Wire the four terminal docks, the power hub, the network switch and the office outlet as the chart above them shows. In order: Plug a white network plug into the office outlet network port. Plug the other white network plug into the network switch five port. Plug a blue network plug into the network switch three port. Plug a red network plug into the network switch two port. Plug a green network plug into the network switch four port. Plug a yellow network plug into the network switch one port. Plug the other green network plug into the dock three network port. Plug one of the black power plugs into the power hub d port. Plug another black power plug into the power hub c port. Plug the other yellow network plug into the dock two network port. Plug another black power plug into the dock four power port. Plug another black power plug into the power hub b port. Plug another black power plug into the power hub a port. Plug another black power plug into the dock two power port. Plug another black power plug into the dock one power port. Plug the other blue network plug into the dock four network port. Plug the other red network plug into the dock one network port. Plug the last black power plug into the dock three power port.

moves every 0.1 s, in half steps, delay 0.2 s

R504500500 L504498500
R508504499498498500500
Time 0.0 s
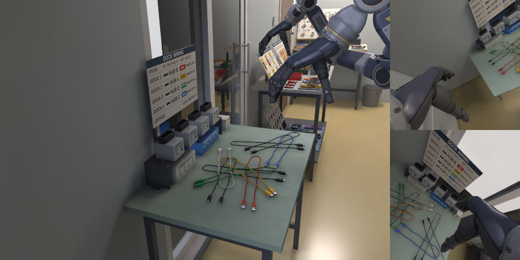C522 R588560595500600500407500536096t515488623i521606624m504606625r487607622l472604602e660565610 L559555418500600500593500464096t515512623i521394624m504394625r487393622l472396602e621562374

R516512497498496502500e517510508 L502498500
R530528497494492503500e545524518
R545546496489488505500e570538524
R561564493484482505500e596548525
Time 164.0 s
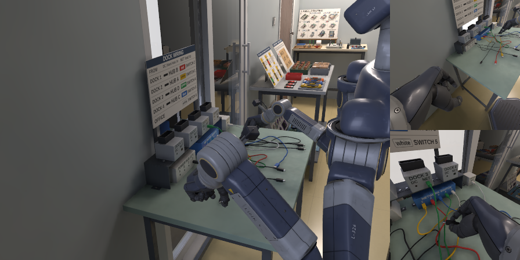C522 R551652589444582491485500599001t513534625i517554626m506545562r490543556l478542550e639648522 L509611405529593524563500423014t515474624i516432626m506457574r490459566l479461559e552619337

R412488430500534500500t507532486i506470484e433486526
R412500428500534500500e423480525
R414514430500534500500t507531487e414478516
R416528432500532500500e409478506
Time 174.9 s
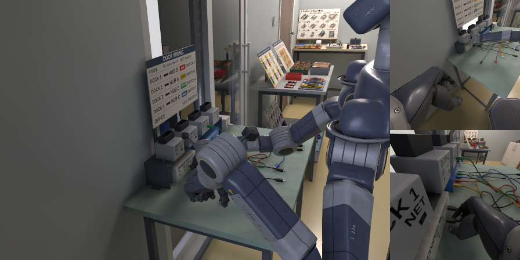C522 R493672556453582533557499582007t514531624i515563626m507543574r490541566l479539559e580630519 L509611405529593524563500423014t515474624i516432626m506457574r490459566l479461559e552619337

Rt500506499i500499499
Rt500503499i500497499
Rt501512496i502487496m500500499r500500498l500500499
Rt502521492i504476490m500500497r500500497l500500497
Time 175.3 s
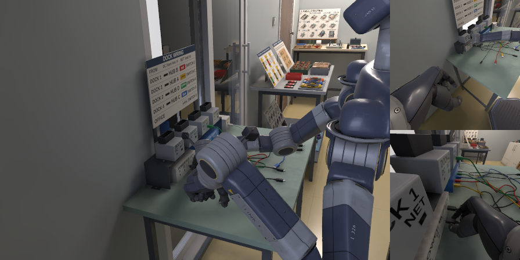C522 R493672557453582533557499582002t515534625i516559626m507543574r490541566l479539560e580630519 L509611405529593524563500423014t515474624i516432626m506457574r490459566l479461559e552619337

Rt503527488i506470486l501500497
Rm500500497r500500497
Rm500500497r500500497l501501497
Rt504526488i505472486m500500497
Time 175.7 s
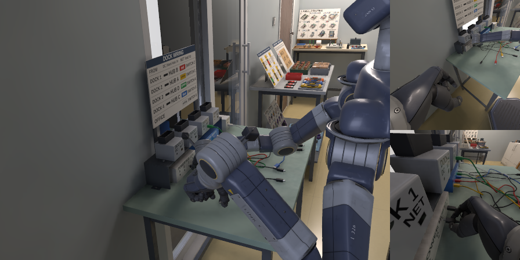C522 R494672557453582533557499582000t515537624i518557626m507543571r490541564l479539557e580630519 L509611405529593524563500423014t515474624i516432626m506457574r490459566l479461559e552619337

Rm500500497r500500497l500500498
Rm500500497l500500498
Rm500500497r499500497l500500498
hold
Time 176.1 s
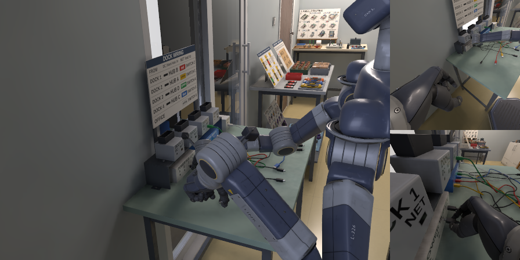C522 R493672557453582533557499582000t515536624i516557626m507543567r491541560l479540554e580630519 L509611405529593524563500423014t515474624i516432626m506457574r490459566l479461559e552619337

Rm500501497r500501498l500501499
hold
Rt505531485i507468482l500501499
R502496498t506538479i508462476m500501499r499501499l500501499
R500494498t507539478i509461475
R492496495r500501499
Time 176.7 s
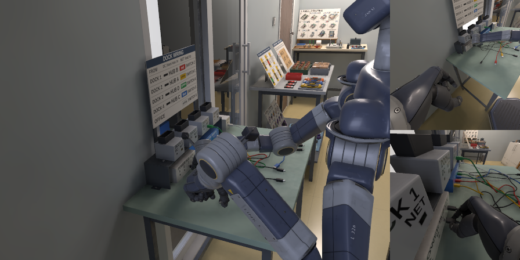C522 R493672556453582533557499582000t515536624i516557625m507545563r490541557l478541551e580630519 L509611405529593524563500423014t515474624i516432626m506457574r490459566l479461559e552619337

R486496495r500501499
R482496496500502502500
R480496502t506537480i509459474
R473494506500500502500
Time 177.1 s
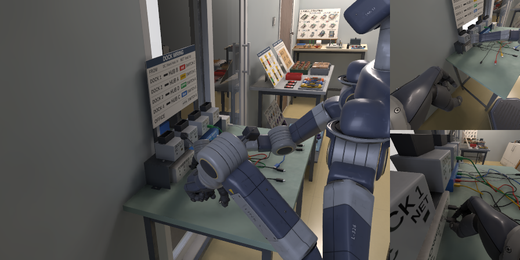C522 R492671556454582533558499582000t515538623i516558626m507545563r490543556l478541551e578629518 L509611405529593524563500422014t515474624i516432626m506457574r490459566l479461559e552619337

R469494507t507534481i510456472
Rt510531482
R484496501t511529484
Rt511527485i511451470
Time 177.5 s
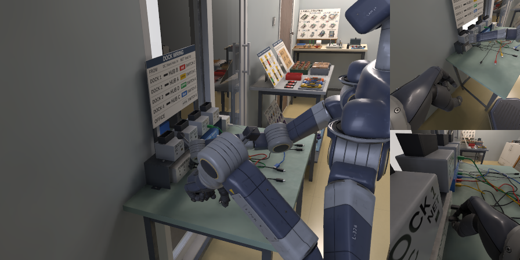C522 R490671557455583534559499580000t510544621i515563627m507545563r490543556l478541551e574625516 L509611405529593524563500423014t515474624i516432626m506457574r490459566l479461559e552619337

hold
R488496501t511525486i510455474
R494496501t511522489i509457477
R500496500t511521490i509458478
R504498502t511520491i509460480
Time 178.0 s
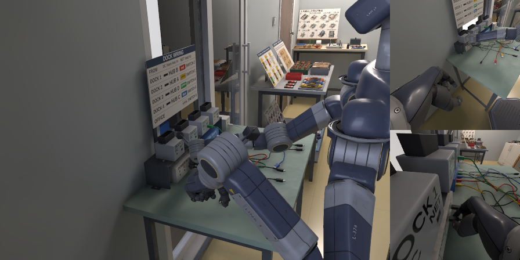C522 R490671557455583534559499580000t511544621i515563627m507545563r490543556l478541551e573624516 L509611405529593524563500423014t515474624i516432626m506457574r490459566l479461559e552619337

R508498503t510520491i508461481
Ri508463481
Rt509523489i507465482
hold
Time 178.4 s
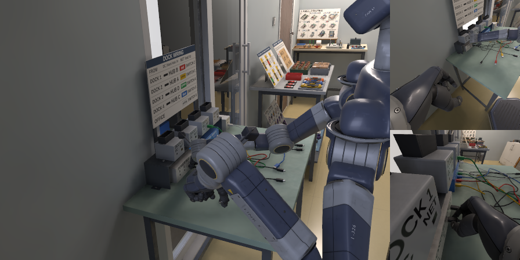C522 R491671557454582533558500581000t513540623i515560626m507545562r490543556l478541551e576627517 L509611405529593524563500423014t515474624i516432626m506457574r490459566l479461559e552619337

hold
Rt505513495i503482493
Rt499500500i499500500
Rt500499500i499501500
Rt500497500i499502500
Rt501496500i500502499
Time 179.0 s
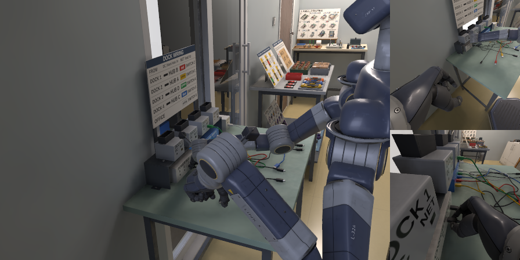C522 R491671557454582533558500581000t513539623i516560626m507545562r490543556l478541551e576627517 L509611405529593524563500423014t515474624i516432626m506457574r490459566l479461559e552619337

Rt501491500i500506499m500500502r500499502l500499501
Rt501491501i499508499m500498506r500497503l501497503
Rt501493501i499505500m500499504r500498506l501498505
Rt501496501i500501500m499499506r500499504
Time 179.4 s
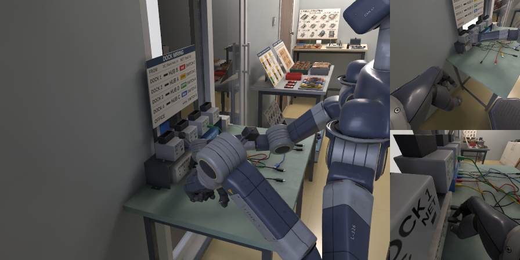C522 R490671557453582533558500581006t513534623i515564626m507545563r490542556l478541551e576627517 L509611405529593524563500423014t515474624i516432626m506457574r490459566l479461559e552619337

Rm499501504r500500503l500500502
Rm500501504r500500502l500501503
Ri500498500m500500502r500500502
R502498502m500500502r500500502l500500503
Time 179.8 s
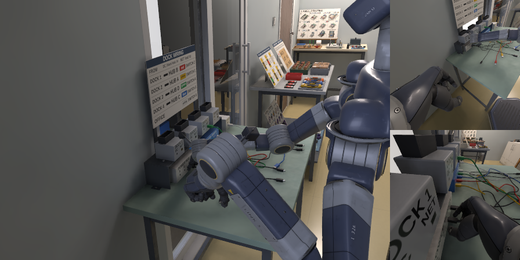C522 R491671557453582533558500581015t514526624i515569626m506544570r490540562l479539556e576627517 L509611405529593524563500423014t515474624i516432626m506457574r490459566l479461559e552619337

Rm500500502r500500502
R506494499m500500502r500500502
R512484495
R523472492
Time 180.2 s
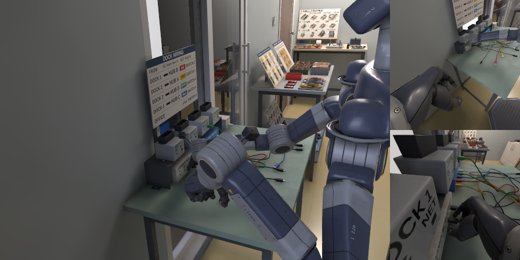C522 R490671557453582533558500581015t514526624i515568626m506544573r490540565l478539559e576627517 L509611405529593524563500423014t515474624i516432626m506457574r490459566l479461559e552619337

R533462487
R546460482500492500500
R556460481500478500500e568540528
R564466484500464500500e588546530
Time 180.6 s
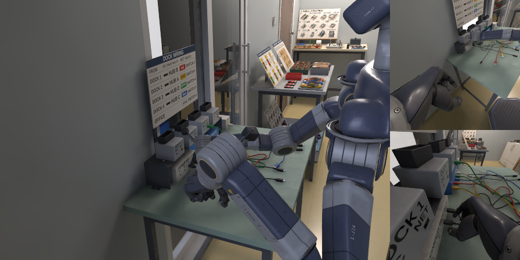C522 R495666555453582533558500581015t514526624i515568626m506544574r490540566l478539559e580630520 L509611405529593524563500423014t515474624i516432626m506457574r490459566l479461559e552619337

R562478486500452500500e601550519
R557490489500444500500e608548508
R553494491500442500500
R551496493500442500500
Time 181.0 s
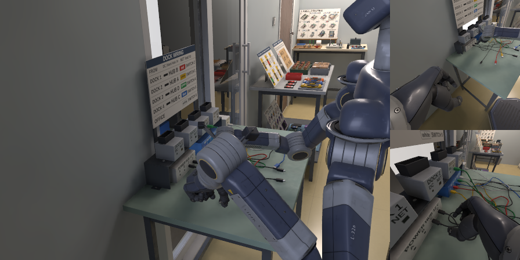C522 R507659551446582520535500593015t515526624i515568626m506544574r490540566l478539559e599640525 L509611405529593524563500423014t515474624i516432626m506457574r490459566l479461559e552619337

R551496493498442500500
R551496493498442500500
R549498490500442502500e573516470
R547498492502440502500
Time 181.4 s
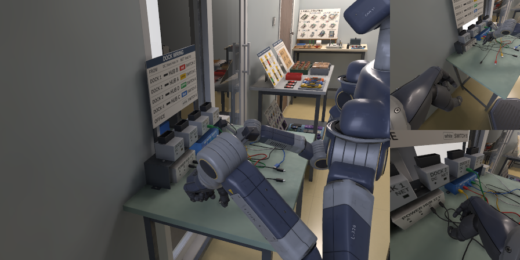C522 R518658548443582495492501600015t515526624i515568626m506544574r490540566l478539559e622649521 L509611405529593524563500423014t515474624i516432626m506457574r490459566l479461559e552619337

R549498494502440500500
R549498492500442500500
R549500492500442500500
R549502492500440500500
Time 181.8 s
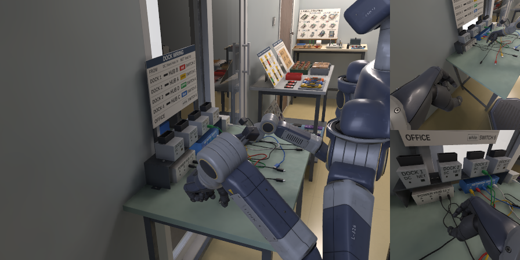C522 R529657545451582471449500586015t515526624i515568626m506544574r490540566l478539559e635651516 L509611405529593524563500423014t515474624i516432626m506457574r490459566l479461559e552619337

R547504492498440500500
R547504490498440498500e524470550
R547506490500440498500e518468550
R547508488500440500500e508470545
